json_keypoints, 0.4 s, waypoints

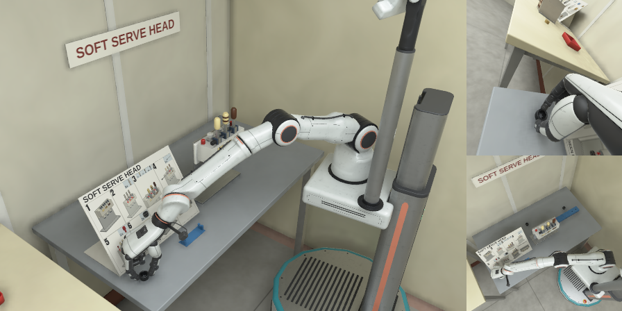R 523 717 24, 0 0 -100, 59 81 0, 12, tips 21 43 176, 22 90 178, 9 62 96, -14 58 85, -30 57 77. Base. Camera -223 1450 1128, 41 -74 -53, -87 -50 1
{"arm": {"points": [522.5, 716.8, 143.9, 513.1, 703.8, 23.9, 532.0, 729.5, 23.9], "thumb": [21.3, 43.0, 176.3], "index": [21.5, 90.4, 178.1], "middle": [9.3, 62.1, 96.2], "ring": [-13.8, 58.1, 85.5], "little": [-29.8, 57.2, 77.4]}, "base": [0.0, 0.0, 0.000]}

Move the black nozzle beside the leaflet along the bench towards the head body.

{"arm": {"points": [521.1, 713.6, 157.3, 515.2, 705.2, 37.3, 526.9, 721.5, 37.3], "thumb": [22.1, 52.3, 173.9], "index": [22.8, 80.8, 175.7], "middle": [9.4, 62.2, 90.8], "ring": [-14.8, 59.3, 80.2], "little": [-30.2, 58.6, 73.2]}}
